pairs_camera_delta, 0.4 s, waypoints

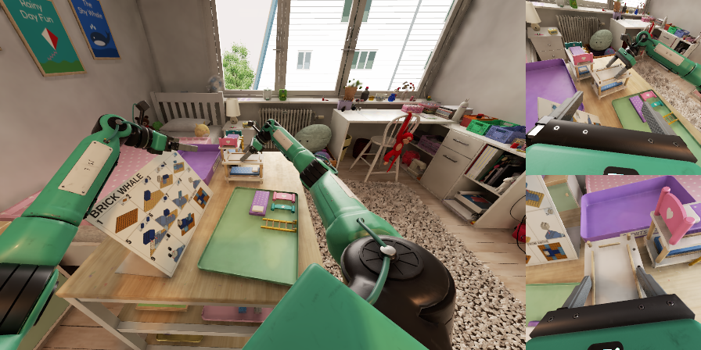R -101 -107 939, -72 56 41, 5 -55 83, 85. L -286 -112 644, 55 1 84, 79 34 -52, 110. Base. Head -45 34. Camera 582, 0 -83 -55

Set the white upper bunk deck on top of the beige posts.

R: position x=-1 y=+14 z=+9 rotation rx=-0.3 ry=+0.5 rz=-0.9 grip=-10 | L: position x=+0 y=-1 z=+1 rotation rx=-0.1 ry=+0.0 rz=+0.0 | base forward=+0 left=+0 turn_left=+0.1 | head pan=+0.1 tilt=+0.0
